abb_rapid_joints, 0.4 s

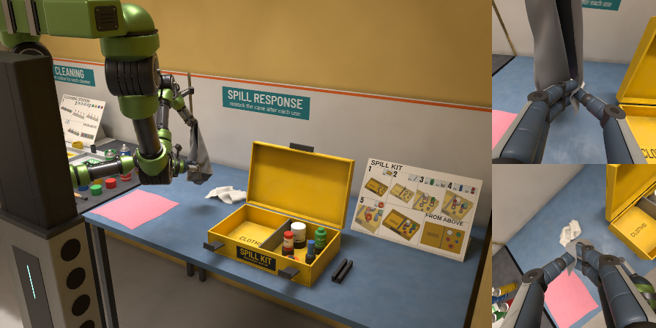R joints -34 21 115 -8 -78 148, 597 34 1241, 50 -20 -84, -58 -80 -16, 0, tips 0 -7 146, 12 3 147, -12 1 147. L joints -31 -12 105 30 -22 71, 554 -6 1068, 94 0 -34, -1 -100 -2, 0, tips 0 6 146, 12 -3 147, -12 -3 147. Torso joints 797. Base. Camera -700 -1067 1736, 78 50 -38, 54 -84 -1
T_ROB_R: MoveAbsJ [-34.0,20.6,114.7,-7.7,-78.3,148.2], vmax, fine, tool0;
T_ROB_R: g_MoveTo 0.0;
T_ROB_R: Set_thumb [0.0,-7.0,145.6];
T_ROB_R: Set_index [11.5,2.6,147.4];
T_ROB_R: Set_middle [-11.5,1.1,146.6];
T_ROB_L: MoveAbsJ [-30.7,-11.6,104.9,30.4,-22.1,70.7], vmax, fine, tool0;
T_ROB_L: g_MoveTo 0.0;
T_ROB_L: Set_thumb [0.0,6.4,145.7];
T_ROB_L: Set_index [11.5,-3.1,147.3];
T_ROB_L: Set_middle [-11.5,-2.5,147.4];
Set_torso [797.5];
Set_base [0.0,0.0,0.0];

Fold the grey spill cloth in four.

T_ROB_R: MoveAbsJ [-30.2,13.7,121.4,3.7,-77.5,130.5], vmax, fine, tool0;
T_ROB_R: Set_thumb [0.0,15.3,132.9];
T_ROB_R: Set_index [11.5,-16.2,137.3];
T_ROB_R: Set_middle [-11.5,-16.7,136.9];
T_ROB_L: MoveAbsJ [-27.6,-13.5,110.5,25.9,-35.0,65.2], vmax, fine, tool0;
T_ROB_L: Set_thumb [0.0,-14.7,134.1];
T_ROB_L: Set_index [11.5,14.8,138.3];
T_ROB_L: Set_middle [-11.5,15.8,137.8];
Set_base [0.1,0.2,0.0];
